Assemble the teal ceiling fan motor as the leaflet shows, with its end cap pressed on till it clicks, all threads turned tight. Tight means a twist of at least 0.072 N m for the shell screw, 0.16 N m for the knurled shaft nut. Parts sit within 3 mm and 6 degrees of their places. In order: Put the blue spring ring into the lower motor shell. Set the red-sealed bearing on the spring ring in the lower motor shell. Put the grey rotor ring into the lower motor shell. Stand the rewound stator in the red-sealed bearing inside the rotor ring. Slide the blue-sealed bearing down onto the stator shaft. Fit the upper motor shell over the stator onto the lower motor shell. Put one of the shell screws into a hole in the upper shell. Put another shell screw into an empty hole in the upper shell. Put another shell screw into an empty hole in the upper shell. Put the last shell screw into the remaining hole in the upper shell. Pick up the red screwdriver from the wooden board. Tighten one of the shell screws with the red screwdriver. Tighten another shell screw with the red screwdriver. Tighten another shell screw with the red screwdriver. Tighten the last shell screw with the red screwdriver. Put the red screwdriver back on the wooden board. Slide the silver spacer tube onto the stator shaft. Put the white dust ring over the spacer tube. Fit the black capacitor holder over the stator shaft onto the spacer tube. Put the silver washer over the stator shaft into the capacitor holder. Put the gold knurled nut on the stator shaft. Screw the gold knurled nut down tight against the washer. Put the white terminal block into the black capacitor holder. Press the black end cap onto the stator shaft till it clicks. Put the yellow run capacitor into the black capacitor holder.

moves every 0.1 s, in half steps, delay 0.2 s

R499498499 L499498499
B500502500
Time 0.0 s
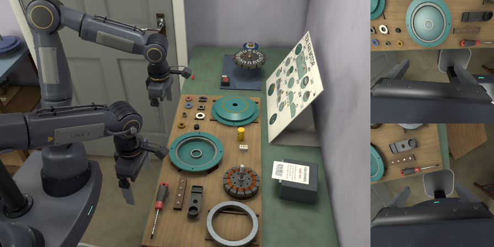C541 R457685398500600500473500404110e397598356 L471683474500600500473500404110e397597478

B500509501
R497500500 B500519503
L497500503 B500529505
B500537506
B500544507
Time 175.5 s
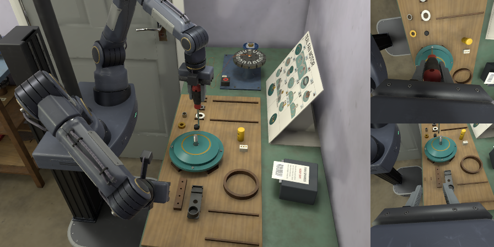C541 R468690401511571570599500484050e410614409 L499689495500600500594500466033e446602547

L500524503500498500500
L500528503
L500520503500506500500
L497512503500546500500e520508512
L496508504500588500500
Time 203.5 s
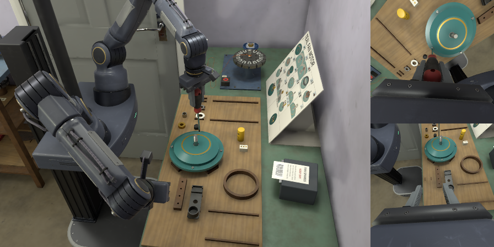C541 R468690401511571570599500484050e410615409 L498694497500600501416500445032e461610561

L503504503500626500500
L503504503499624501500e531528520
L501504501499624501500
L501504501499622501500
L500504500499622501500
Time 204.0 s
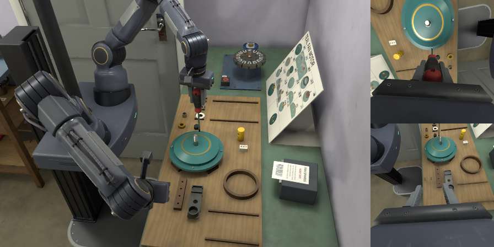C541 R468690401511571570599500484050e410615409 L499694497500600501412500548032e467615565

L500504500499624501500
L500502500499614501500
L499494501499562501500
L497484503499500501500e503504506
L496484504499444499500
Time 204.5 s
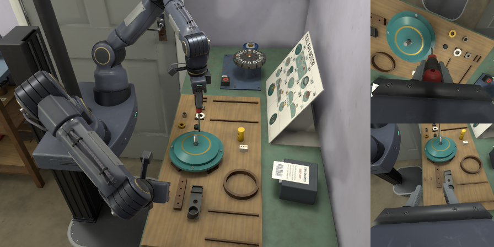C541 R468690401511571570599500484050e410615409 L500694496500600501499499600032e473621568

L497492506500408500500
L496496504500390500500
L496498504500388500500
L496498504500386500500
L496498504500384500500
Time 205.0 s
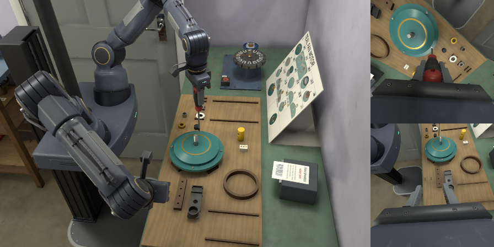C541 R468690401511571570599500484050e410615409 L499692497500600500452500588032e470618568

L494498503500388500500
L494498503501388499500e483484485
L496498501500388500500
L496498498500388500500
L496498498500386500500
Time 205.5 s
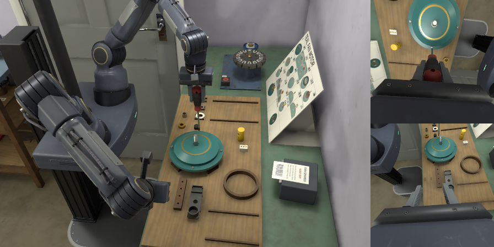C541 R468690401511571570599500484050e410614409 L498693497500600500400500504032e464612564

L496498498500386500500
L497498500500388500500
L500498500500386500500
L499498499499388499500
L499498499499386499500
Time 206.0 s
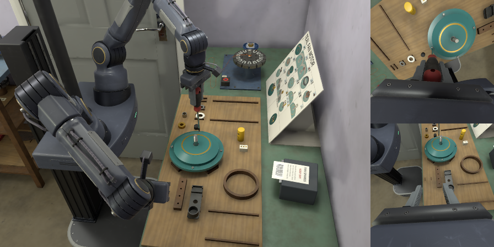C541 R468690401511571570599500484050e410614409 L498693496499600500445500416032e459608559

L499498501500386500500
L500498500500388500500e488496479
L501498499500386500500
L501498501500386500500
L501498501500386500500
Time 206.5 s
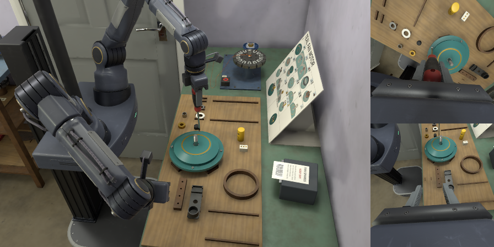C541 R468691401511571570599500484050e410615409 L498692496500600500542500409032e454605554

L501500501500390500500
L501510501500414500500
L500518503499448499500
L498516504499474499500
hold
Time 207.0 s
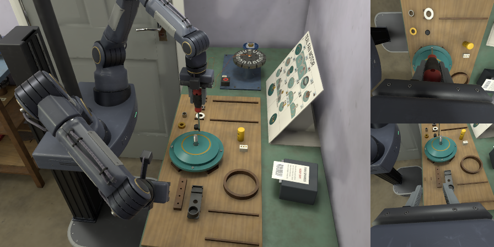C541 R468690401511571570599500484050e410615409 L499693495500600500598500482032e449604548

hold
hold
L497506503500544500500
L496506501500588500500
L494506503500608500500
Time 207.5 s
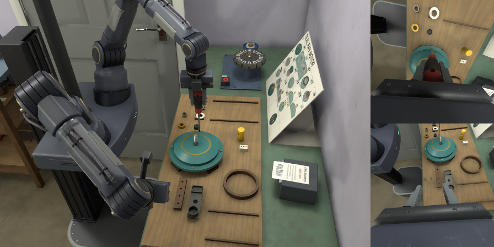C541 R468691401511571570599500484050e410615409 L499695495500600499600500494032e449604547

L496506504500608500500
L496506504500608500500
L497506506500610500500e526512525
L497506506500612500500
L497506506499610499500
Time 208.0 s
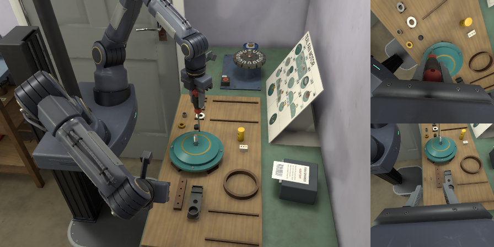C541 R468690401511571570599500484050e410615409 L498695495500600500561500420032e453605552

L497506506499610499500
L498506507499610499500
L500506506500608500500
L500506506500608500500
L500506506499610499500
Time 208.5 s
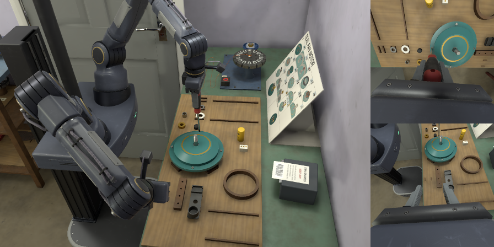C541 R468690401511571570599500484050e410615409 L498695496500600500468500405032e458608558

L500506506497610500500e526520525
L501506504500610500500
L501506504500608500500
L501506504497608500500
L503506503497608500500
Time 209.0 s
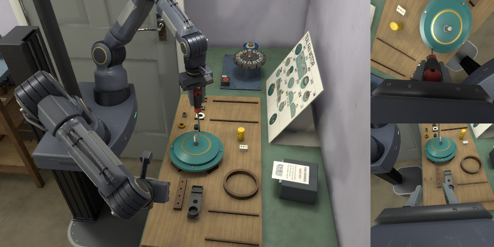C541 R468690401511571570599500484050e410615409 L498695497500600501404500473032e463612563

L501506501499590501500
L500506500500574500500
L499506501497564500500
L500506503497560500500
L499506501499538501500
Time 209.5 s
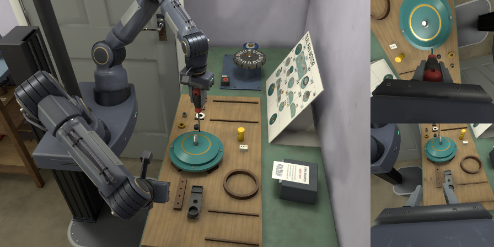C541 R468690401511571570599500484050e410615409 L499695497500600501414500552032e468616566

L499506501499518501500
L497498503500496500500
hold
hold
hold
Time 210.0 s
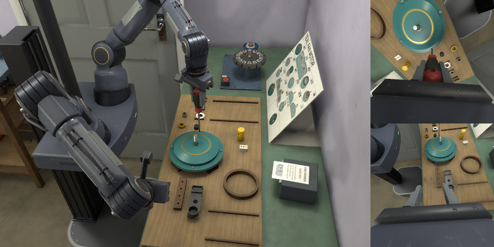C541 R468691401511571570599500484050e410615409 L499695497500600501430500571032e469617567

hold
L499488501500496500500
L499474501500492500500
L494456500
L489448497500490500500
L479460487500456500500
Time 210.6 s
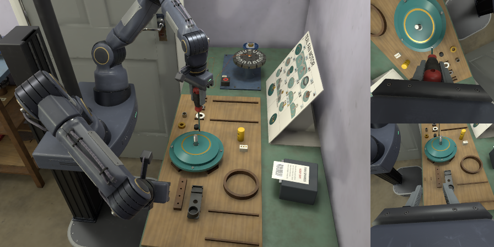C541 R468690401511571570599500484050e410615409 L499692497501600501427500568032e468616567

L469476480500416500500
L462488472500394500500
L462490472499390499500
L462492475499392499500
L461494474499390501500
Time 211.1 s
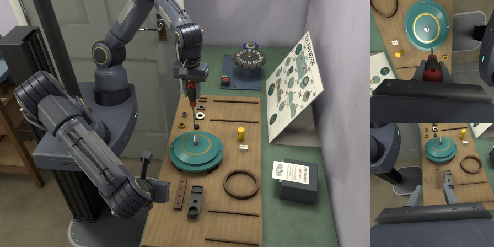C541 R468690401511571570599500484050e410615409 L493684492500600501403500523032e462610562

L460498472499390501500
L460500472500390500500e477488470
L461500474500392500500
L465502475499392499500
L465502475499388499500
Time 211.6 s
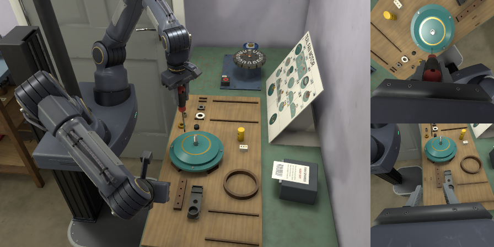C541 R468690401511571570599500484050e410615409 L484683485500600501427500431032e454605555

L467504479500390500500
L469504480500390500500
L473508484500390500500
L482510490499390499500
L490514496500390500500
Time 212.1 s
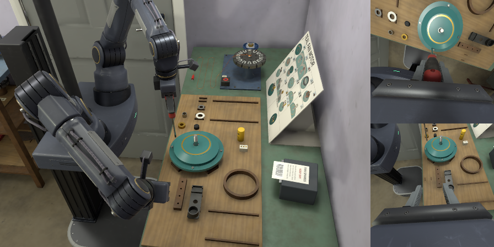C541 R468690401511571570599500484050e410615409 L475685478500600501517501401032e446602547

L496516498500388500500
L494516500500398500500
L496510501499434499500e490498490
L497502503499476499500
hold
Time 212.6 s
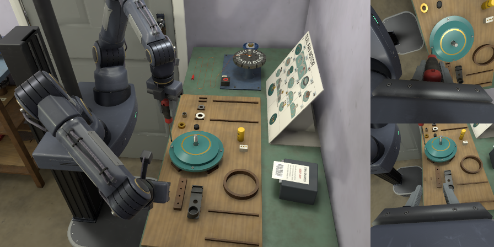C541 R468690401511571570599500484050e410615409 L473689476499600501591501459032e439601541

L499498501500500500500
L499500501500498500500
L499510501500490500500
L501520501500484500500
L500526500500486500500
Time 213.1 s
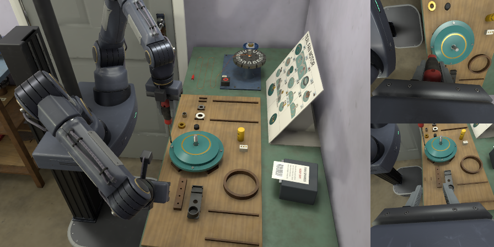C541 R468690401511571570599500484050e410614409 L472689476500600500595500470032e439601541

L499524501500502500500
L497514503500548500500
L496508504500594500500
L494508506500618500500
L494508506500624500500
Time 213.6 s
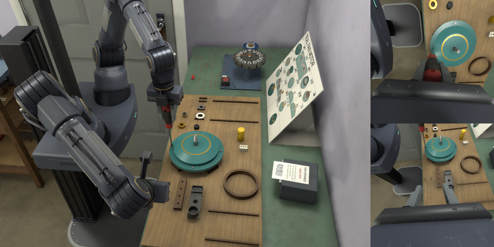C541 R468690401511571570599500484050e410614409 L473694476500600500594500466032e441602539

L496508507500624500500
L497508508500626500500
L498508507500624500500e539516524
L498508507500626500500
L500508508499624501500
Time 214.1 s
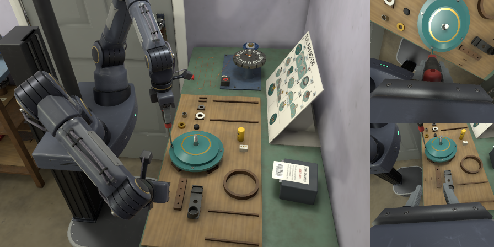C541 R468691401511571570599500484050e410615409 L471694476500600501514501401032e448604544

L500508508497626500500
L501508507499624499500
L503508506500626500500
L504508504500626500500
L504508504497624500500
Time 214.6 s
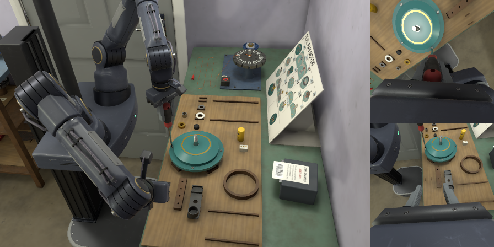C541 R468690401511571570599500484050e410615409 L472694478500600500418500443032e456608550

L503508503497626500500e539530515
L503508503499626499500e541532514
L503508500500624500500
L503508500499626501500
L503508500499622501500
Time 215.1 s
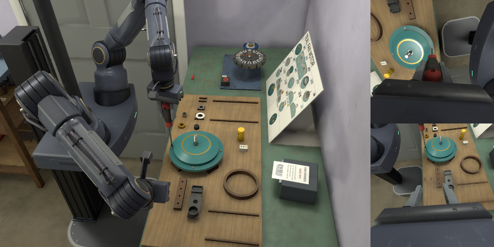C541 R468690401511571570599500484050e410615409 L473694478500600500413500548032e465614553

L500508500499624501500
L500508500499626501500
L500506500499612501500e531538504
L500496500
L500488503499498501500
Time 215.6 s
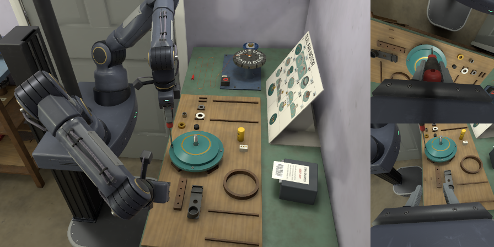C541 R468691401511571570599500484050e410614409 L474694477500600500505500600032e472621554

L497486506500442500500
L496492507500406500500
L496496504499392499500
L497498506500386500500
L494498506500386500500e475476494
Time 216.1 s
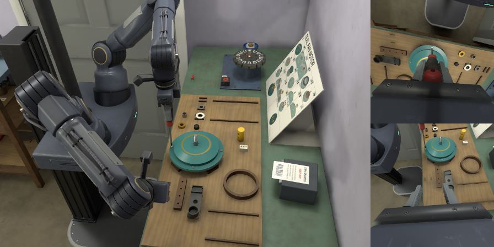C541 R468690401511571570599500484050e410615409 L474692477499600500495500600032e471620555

L496498504500390500500e478478494
L496498504500386500500
L494498503500388500500
L493498501500388500500
L493498501500388500500
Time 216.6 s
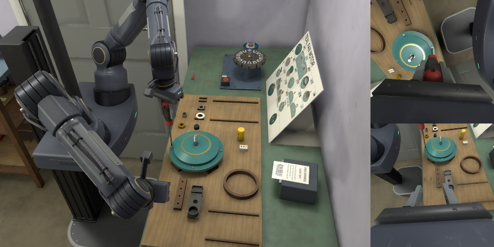C541 R468690401511571570599500484050e410614409 L473692478500600500412500548032e464613554

L494498500500386500500
L496498501500384500500e475486485
L496498498500388500500
L497498500500386500500
L497498497500386500500
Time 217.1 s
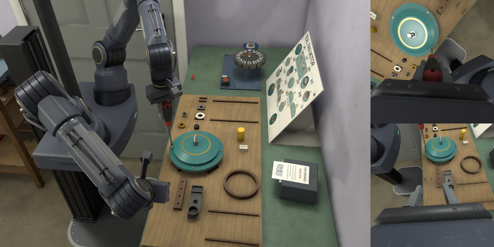C541 R468691401511571570599500484050e410615409 L472692478500600500413500450032e456608550

L499498499500388500500
L499498499500386500500
L500498500500388500500
L501498499500386500500
L501498499499386499500e479494481
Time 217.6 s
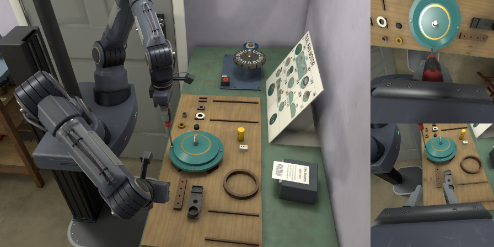C541 R468690401511571570599500484050e410615409 L472692477500600500497500400032e449604546

L501498499499386499500
L501500501500392500500
L501510501500418500500
L500518503500444500500
L500514503500472500500
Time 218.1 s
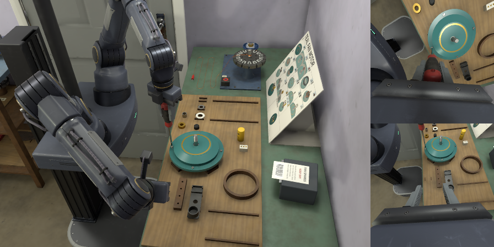C541 R468690401511571570599500484050e410615409 L472692476500600500583500445032e442602541

hold
hold
L497508503
L497508503500510500500
L496508504500550500500
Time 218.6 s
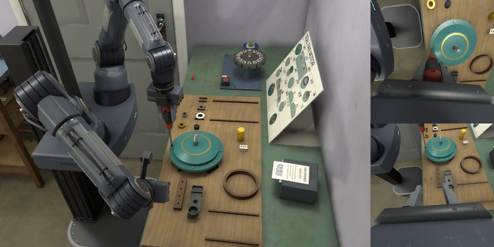C541 R468691401511571570599500484050e410615409 L473694476500600500595500469032e441602539

L494508506500592500500
L494508506500616500500
L496508507500624500500
L496508507500624500500
L497508508500622500500e539514521
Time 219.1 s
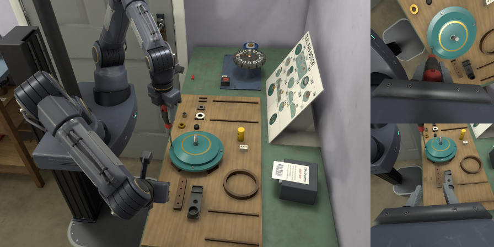C541 R468690401511571570599500484050e410615409 L472694476500600500566500425032e444603542

L498508507500624500500
L500508508500622500500
L500508508499626499500
L501508507499624499500
L503508506500624500500
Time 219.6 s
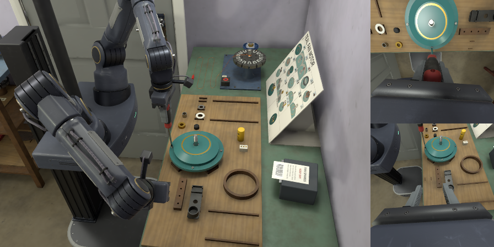C541 R468690401511571570599500484050e410614409 L471694477500600500464500407032e452606547

L503508506500622500500
L503508506499626499500e539528518
L503508506499622499500
L504508504497622500500
L504508502499624501500
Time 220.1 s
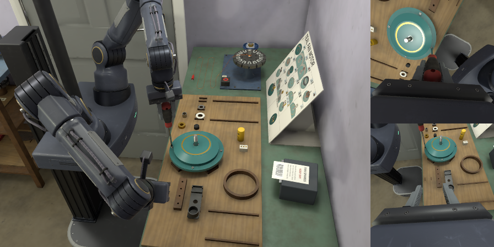C541 R468691401511571570599500484050e410615409 L472694478500600501401500489032e460610551

L503508500500626500500
L503508500499622499500
L503508500497624500500
L501508499499624501500e539540507
L500508497499622501500
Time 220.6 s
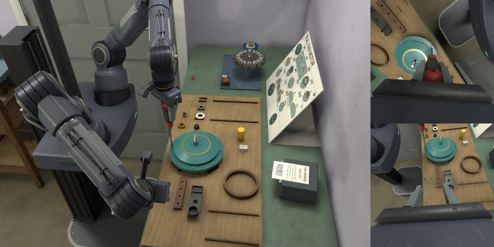C541 R468690401511571570599500484050e410615409 L473694478500600501443500582032e468617554

L500506497499612501500
L500496500499562501500
L498488504499500501500
L497486506497442500500
L497490506499406499500
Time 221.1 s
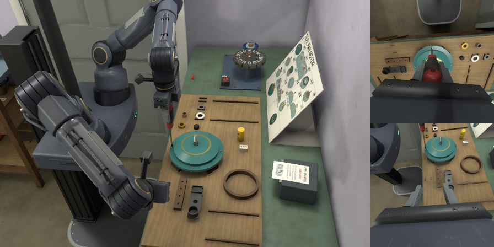C541 R468691401511571570599500484050e410614409 L474694477500600501531499595032e475624554

L497496506500392500500e477476497
L497498506500388500500
L496498504500388500500
L494496503500386500500
L493498504500386500500
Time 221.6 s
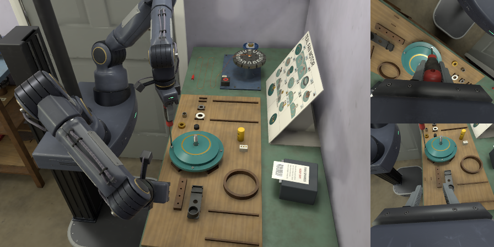C541 R468691401511571570599500484050e410615409 L473692478500600500456500590032e469618555

L494498503500386500500
L494498503500386500500e476482490
L494498503500388500500
L496500501500386500500
L494498500500386500500
